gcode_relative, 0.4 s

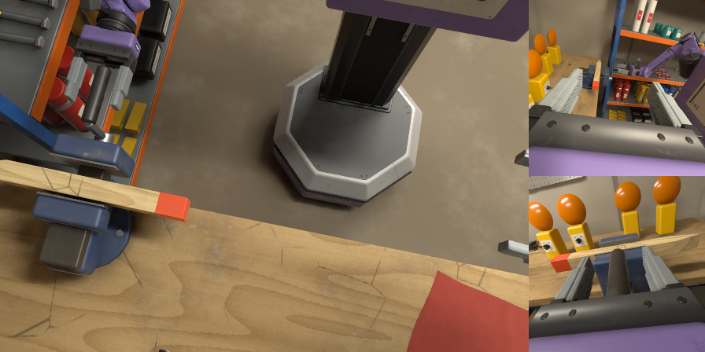R 355 -530 1029, 100 0 0, 0 -100 0, 71. L 469 87 1297, -9 -99 -7, -100 9 1, 94. Camera 623 -173 1837, -23 -5 -97, -20 98 0

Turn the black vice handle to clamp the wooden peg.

T1 G91 G1 X0.1 Y0.2 Z-1.7
